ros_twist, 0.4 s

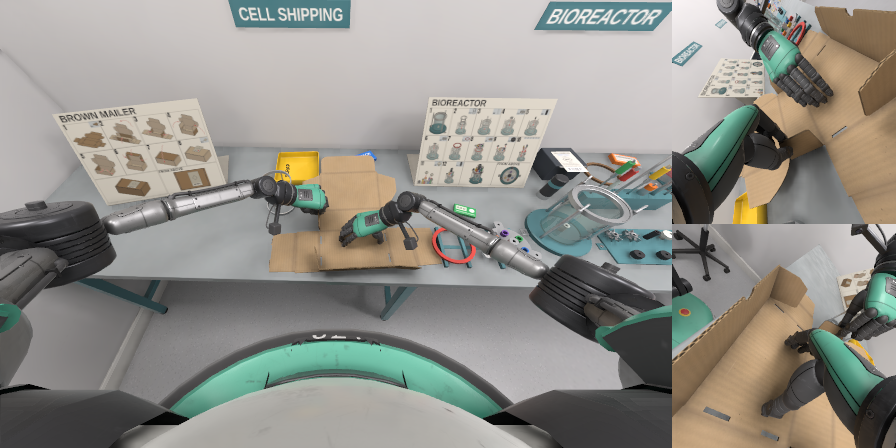R 438 -83 15, 9 2 -100, -6 100 2, 96, tips 16 -11 122, 21 106 124, 4 109 125, -13 107 122, -28 104 102. L 518 55 69, 33 -11 -94, -8 99 -14, 0, tips 15 -39 124, 17 -50 125, 6 -44 69, -10 -40 61, -21 -39 56. Base. Head 0 54. Camera 80 0 639, 57 0 -82, 0 -100 0

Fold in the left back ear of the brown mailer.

right_twist: {linear: {x: 0.000, y: 0.000, z: 0.000}, angular: {x: 0.00, y: 0.00, z: 0.00}}
right_gripper: {position: 0.089}
right_thumb: {thumb_x: 0.000, thumb_y: 0.000, thumb_z: 0.000}
right_index: {index_x: 0.000, index_y: 0.000, index_z: 0.000}
right_middle: {middle_x: -0.001, middle_y: -0.003, middle_z: -0.001}
right_ring: {ring_x: 0.000, ring_y: 0.000, ring_z: 0.000}
right_little: {little_x: 0.000, little_y: 0.000, little_z: 0.000}
left_twist: {linear: {x: -0.088, y: -0.006, z: 0.010}, angular: {x: 0.09, y: -0.37, z: 0.05}}
left_gripper: {position: 0.000}
left_thumb: {thumb_x: 0.000, thumb_y: 0.000, thumb_z: 0.000}
left_index: {index_x: 0.000, index_y: 0.000, index_z: 0.000}
left_middle: {middle_x: 0.000, middle_y: 0.000, middle_z: -0.008}
left_ring: {ring_x: 0.000, ring_y: -0.002, ring_z: -0.007}
left_little: {little_x: -0.001, little_y: -0.002, little_z: -0.007}
cmd_vel: {linear: {x: 0.000, y: 0.000}, angular: {z: 0.000}}
head: {pan: 0.00, tilt: 0.00}
